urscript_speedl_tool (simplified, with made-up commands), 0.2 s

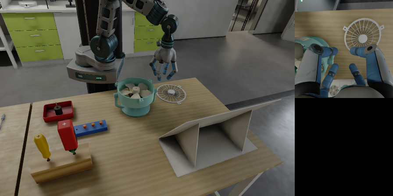R 117 491 819, -1 100 0, 90 1 -43, 51, tips 0 -35 157, 35 0 157, 0 35 158, -35 0 157. Base. Camera 654, 5 62 78, 100 -8 0

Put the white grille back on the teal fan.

speedl(in_tool([0.144, 0.088, 0.131, 0.01, 0.00, -0.05]), a=5)
rq_move(174)
set_thumb([0.000, 0.000, 0.000])
set_index([0.000, 0.000, 0.000])
set_middle([0.000, 0.000, 0.000])
set_ring([0.000, 0.000, 0.000])
set_base([0.000, 0.000, 0.00])
